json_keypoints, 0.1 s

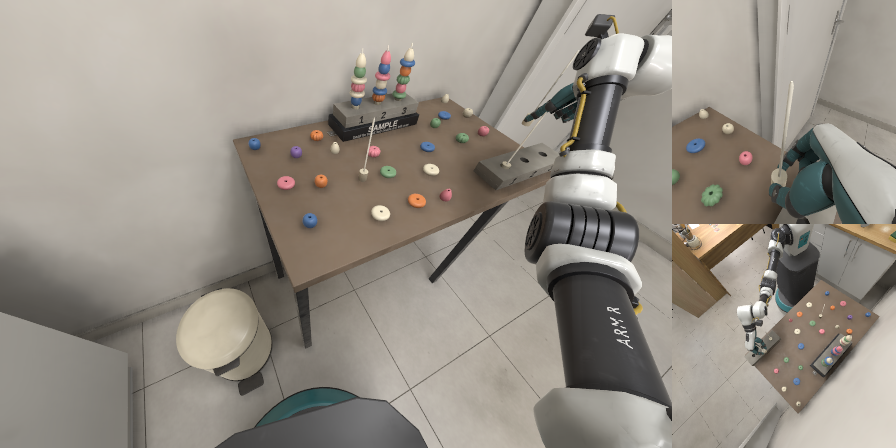R 654 -657 130, 45 23 -86, 46 -89 0, 7, tips 16 31 124, 16 62 125, 7 45 63, -10 43 56, -22 42 51. Base. Head -14 37. Camera 207 -26 409, 59 -19 -79, -24 -97 6
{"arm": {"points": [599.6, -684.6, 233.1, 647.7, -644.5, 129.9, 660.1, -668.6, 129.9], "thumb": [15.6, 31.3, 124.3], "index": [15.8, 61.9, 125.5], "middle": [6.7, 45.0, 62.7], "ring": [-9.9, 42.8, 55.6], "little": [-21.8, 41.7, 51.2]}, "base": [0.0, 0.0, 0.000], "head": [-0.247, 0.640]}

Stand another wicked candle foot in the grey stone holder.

{"arm": {"points": [575.7, -714.9, 216.9, 626.7, -679.5, 113.7, 635.2, -697.6, 113.6], "thumb": [16.2, 42.3, 121.4], "index": [17.4, 51.4, 122.4], "middle": [6.6, 45.2, 63.2], "ring": [-10.1, 42.6, 55.6], "little": [-21.5, 41.7, 51.2]}, "base": [0.1, -0.1, 0.000]}
